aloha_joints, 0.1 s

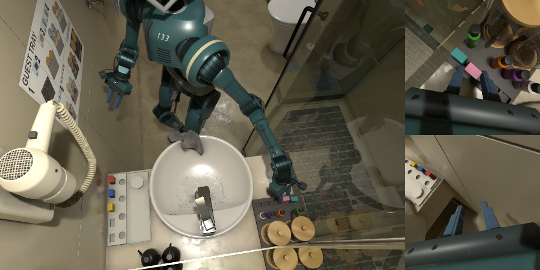R joints 13 13 -51 137 -9 -102 38, 368 -43 982, 66 14 -74, 20 -98 -1, 35. L joints -32 22 74 92 26 -73 24, 35 740 863, 4 51 -86, 100 -5 1, 34. Torso joints 465. Base. Camera 458 641 1912, -29 -30 -91, -76 64 3
[-0.558, 0.386, 1.298, 1.601, 0.449, -1.266, 0.424, 0.31, 0.230, 0.221, -0.884, 2.386, -0.165, -1.785, 0.671, 0.32, 0.465, 0.000, 0.000, 0.000]

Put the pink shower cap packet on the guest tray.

[-0.555, 0.411, 1.294, 1.562, 0.467, -1.287, 0.417, 0.27, 0.233, 0.217, -0.887, 2.384, -0.167, -1.789, 0.670, 0.32, 0.465, 0.000, 0.000, 0.000]
